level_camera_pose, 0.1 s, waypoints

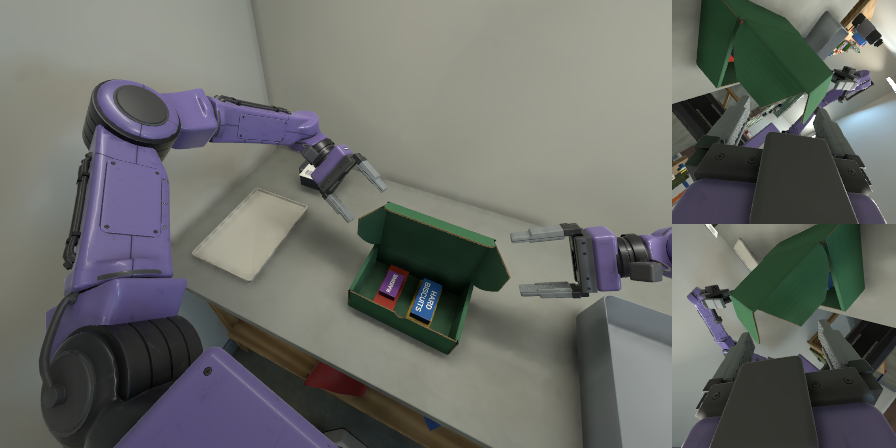R 333 439 290, -86 47 21, 28 77 -58, 92. L 60 440 450, 65 44 -62, 64 -76 13, 92. Base. Head 34 49. Camera 666, 0 75 66, 100 0 0
R583610323414547521528577442092 L515610362565544438564424513092 B500500500 E500500

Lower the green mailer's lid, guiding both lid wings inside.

R583610324413545521526577442092 E499500
